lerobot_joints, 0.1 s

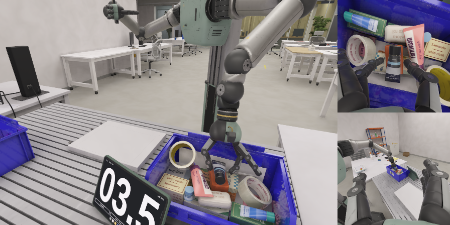R joints 53 43 -27 103 -64 42 152, 502 -51 577, -16 99 -7, 99 16 -3, 126, tips 0 -75 145, 23 74 147, 0 74 147, -23 74 147. L joints 87 92 -122 89 -44 -13 -127, 374 684 121, 18 24 -95, 83 -56 1, 46, tips 0 33 145, 23 -100 131, 0 -31 147, -23 -102 129. Torso joints 866. Camera 698 1044 510, -35 -84 -41, -92 38 1
{"right_j1.pos": 52.8, "right_j2.pos": 42.8, "right_j3.pos": -27.0, "right_j4.pos": 103.1, "right_j5.pos": -63.5, "right_j6.pos": 42.3, "right_j7.pos": 152.0, "right_grip.pos": 100, "right_thumb_x.pos": 0.0, "right_thumb_y.pos": -75.3, "right_thumb_z.pos": 145.1, "right_index_x.pos": 23.0, "right_index_y.pos": 73.6, "right_index_z.pos": 146.7, "right_middle_x.pos": 0.0, "right_middle_y.pos": 73.6, "right_middle_z.pos": 146.7, "right_ring_x.pos": -23.0, "right_ring_y.pos": 73.6, "right_ring_z.pos": 146.7, "left_j1.pos": 87.2, "left_j2.pos": 91.5, "left_j3.pos": -122.4, "left_j4.pos": 89.2, "left_j5.pos": -43.7, "left_j6.pos": -13.3, "left_j7.pos": -127.3, "left_grip.pos": 36, "left_thumb_x.pos": 0.0, "left_thumb_y.pos": 32.7, "left_thumb_z.pos": 145.1, "left_index_x.pos": 23.0, "left_index_y.pos": -100.3, "left_index_z.pos": 131.2, "left_middle_x.pos": 0.0, "left_middle_y.pos": -30.9, "left_middle_z.pos": 147.2, "left_ring_x.pos": -23.0, "left_ring_y.pos": -102.4, "left_ring_z.pos": 129.2, "t1.pos": 865.9}

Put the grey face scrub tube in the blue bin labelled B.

{"right_j1.pos": 52.7, "right_j2.pos": 42.9, "right_j3.pos": -26.9, "right_j4.pos": 103.2, "right_j5.pos": -63.5, "right_j6.pos": 42.3, "right_j7.pos": 152.1, "right_grip.pos": 100, "right_thumb_x.pos": 0.0, "right_thumb_y.pos": -75.3, "right_thumb_z.pos": 145.1, "right_index_x.pos": 23.0, "right_index_y.pos": 73.6, "right_index_z.pos": 146.8, "right_middle_x.pos": 0.0, "right_middle_y.pos": 73.6, "right_middle_z.pos": 146.8, "right_ring_x.pos": -23.0, "right_ring_y.pos": 73.6, "right_ring_z.pos": 146.8, "left_j1.pos": 90.1, "left_j2.pos": 95.5, "left_j3.pos": -116.9, "left_j4.pos": 92.6, "left_j5.pos": -51.7, "left_j6.pos": -14.7, "left_j7.pos": -128.7, "left_grip.pos": 36, "left_thumb_x.pos": 0.0, "left_thumb_y.pos": 32.5, "left_thumb_z.pos": 145.1, "left_index_x.pos": 23.0, "left_index_y.pos": -102.1, "left_index_z.pos": 129.2, "left_middle_x.pos": 0.0, "left_middle_y.pos": -30.2, "left_middle_z.pos": 147.1, "left_ring_x.pos": -23.0, "left_ring_y.pos": -102.4, "left_ring_z.pos": 129.9, "t1.pos": 866.0}
